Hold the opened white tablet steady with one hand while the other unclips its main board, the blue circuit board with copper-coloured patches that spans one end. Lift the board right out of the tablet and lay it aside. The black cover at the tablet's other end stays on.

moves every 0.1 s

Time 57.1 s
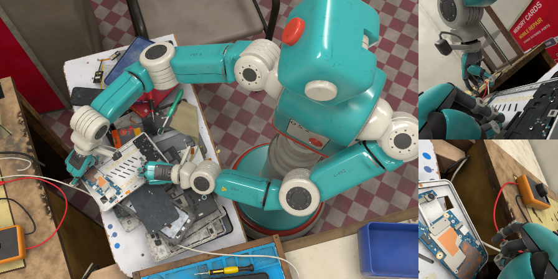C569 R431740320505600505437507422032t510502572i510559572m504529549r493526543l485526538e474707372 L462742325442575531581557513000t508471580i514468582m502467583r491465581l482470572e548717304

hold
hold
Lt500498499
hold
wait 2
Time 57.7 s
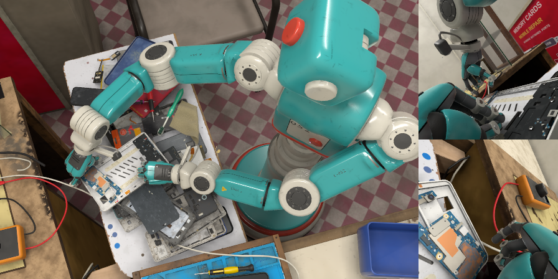C569 R431740319505600505437507422032t510502572i510559572m504529549r493526543l485526538e474707372 L462742325442575531581557513000t508471580i514469582m502467583r491465581l482470572e548717304

R509499496498499502500t500501500i500498500l501499501
R517500491496499503500t500506501i501493500m500500499l501499500
R521501489495499504500t500503500i500496500m499500500l501500501
R520502489495499504500t500500499i500502500m500500501
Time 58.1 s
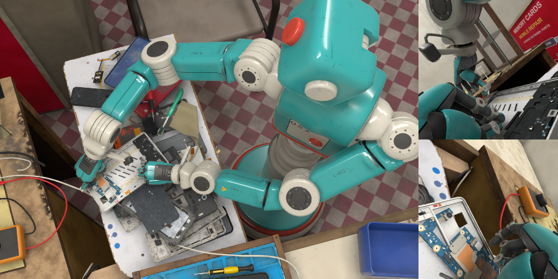C569 R437740316500600500438500421026t510506573i510555572m504529549r493526543l486526539e475708375 L462742325442575531581557513000t508471580i514469582m502467583r491465581l482470572e548717304

R514502493m500500501
hold
Rt500499500 Lt501497499
hold
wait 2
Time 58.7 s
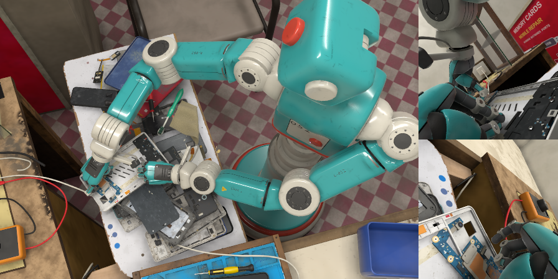C569 R439741314499600498438498421030t510504572i510559572m504529549r493526543l486526539e476708376 L462742325442575531581557513000t508471580i514468582m502467583r491465581l482470572e548717304

hold
hold
R501503500499499500500
R501507500
R501508500
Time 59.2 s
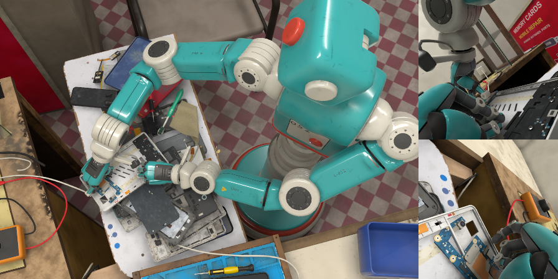C569 R439742314499600497439498421030t510504572i510559572m504529549r493526543l486526539e476709376 L462742325442575531581557513000t508471580i514468582m502467583r491465581l482470572e548717304

R501506500
hold
hold
Rt500504500i500495500
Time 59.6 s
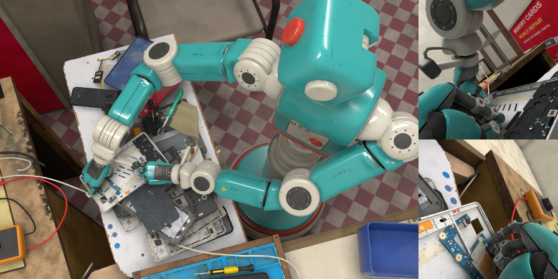C569 R439744314499600497439498421030t510504572i510559572m504529549r493526543l486526539e476710376 L462742325442575531581557513000t508471580i514468582m502467583r491465581l482470572e548717304

Rt500505500
R501500501i500495500
Rt500504500i500495500
Rt500501500i500498500
Rt500504500i501495499m500500498r500500499l500500499
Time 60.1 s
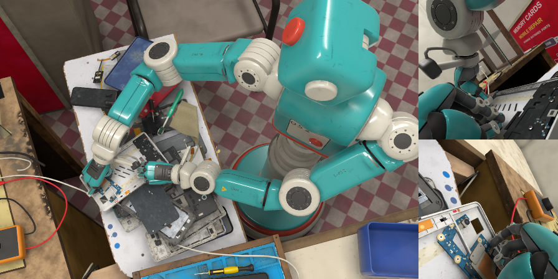C569 R439744314499600497439497421024t510507572i510554573m504529549r493526543l486526539e476710376 L462742325442575531581557513000t508471580i514468582m502467583r491464581l482470572e548717304

Rt500507499i501492498r500500498l500500498
Rm500500498
Rt500508499i501492499m500500498r500500498
Rm500500498r500500498l500500498
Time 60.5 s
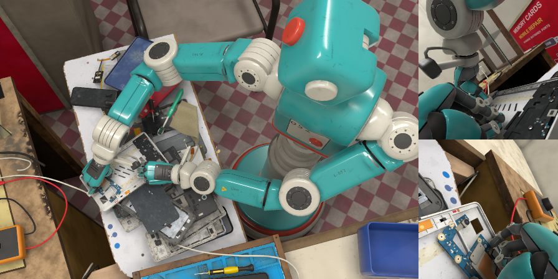C569 R439744314499600497439497421023t510508572i510553572m504529547r493526541l486526537e476710376 L462742325442575531581557513000t508471580i514468582m502467583r491464581l482470572e548717304

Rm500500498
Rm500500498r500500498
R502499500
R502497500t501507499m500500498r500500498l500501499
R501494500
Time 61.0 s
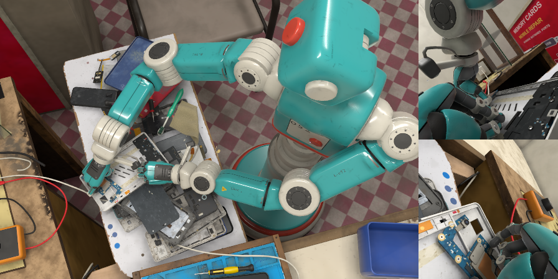C569 R439744314499600497439498421022t510509572i510553573m504529544r493526539l486527535e476710376 L462742325442575531581557513000t508471580i514468582m502467583r491464581l482470572e548717304

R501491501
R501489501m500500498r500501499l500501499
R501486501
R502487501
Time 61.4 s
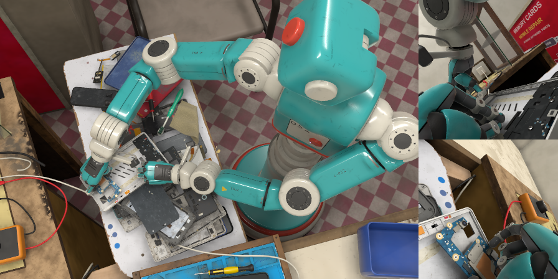C569 R439739314499600497439498421022t511509572i510553573m504529542r493527537l485528534e476708376 L462742325442575531581557513000t508471580i514468582m502467583r491464581l482470572e548717304

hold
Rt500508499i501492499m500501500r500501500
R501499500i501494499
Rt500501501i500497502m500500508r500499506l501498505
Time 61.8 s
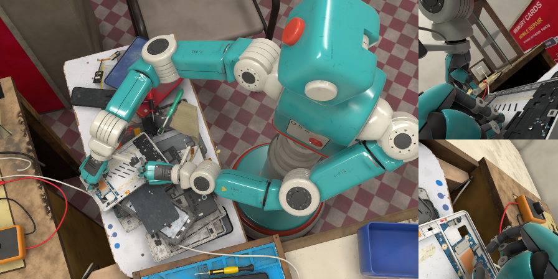C569 R439738314499600497439497421008t511518571i512542571m504530542r493528537l485528534e475707376 L462742325442575531581557513000t508471580i514468582m502467583r491464581l482470572e548717304

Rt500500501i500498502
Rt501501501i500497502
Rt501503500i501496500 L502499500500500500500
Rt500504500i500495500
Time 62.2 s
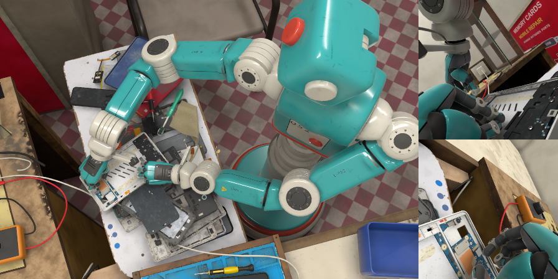C569 R439738314499600497439498421004t511520572i512539573m504529549r493526543l486526539e475707376 L462742325442575531581557513000t508471580i514468582m502467583r491465581l482470572e548717304

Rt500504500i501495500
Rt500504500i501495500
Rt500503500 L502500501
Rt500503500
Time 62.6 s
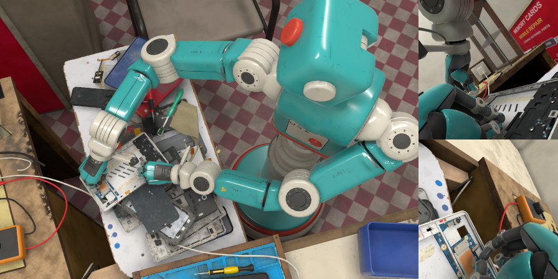C569 R439738314499600497439498421000t511524572i513533573m504529549r493526543l486526539e475707376 L462742325442575531581558513000t508471580i514468582m502468583r491466581l482470572e548717304

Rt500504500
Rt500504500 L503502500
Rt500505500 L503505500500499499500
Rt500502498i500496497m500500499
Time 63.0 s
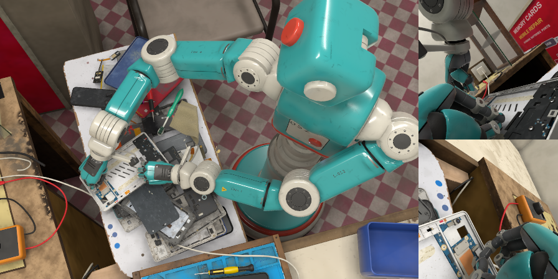C569 R439738314499600497439497421000t511527573i513534574m504529549r493526543l486526539e475707376 L462742325442575531581558513000t508471580i514468582m502467584r491465581l482470572e548718304

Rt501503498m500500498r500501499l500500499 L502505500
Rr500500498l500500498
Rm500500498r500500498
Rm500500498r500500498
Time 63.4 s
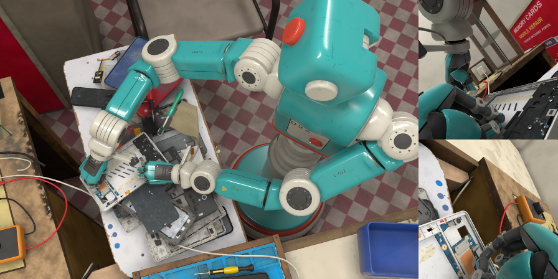C569 R439738314499600497439498421000t511527572i513533573m504529547r494526541l486526537e475707376 L462742325441575530581558513000t508471580i514468582m502466584r491464581l482470572e548718305

R501500500500501500500t500501499i500498499
R501501499500505500500t500492501i499509501m500499500r500500501
R502502498501507500500t499481501i498521501m500499502r500500502l500500501
R502502497501508500500t499478501i498525500
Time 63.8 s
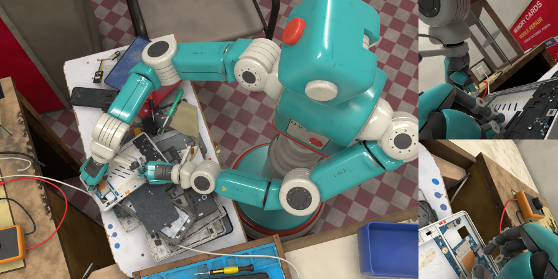C569 R439739313499600498434498425013t511515574i511546574m504528547r494526542l486526538e476708375 L462742325441575530581558513000t508471580i514468582m502466584r491464581l482470572e548718305

R502502497501508500500t499483500m500500502l500500501
R501503497500508500500t499491499r500500501l500500501
R501502498500507500500t500497499r500500501
Rt500499499
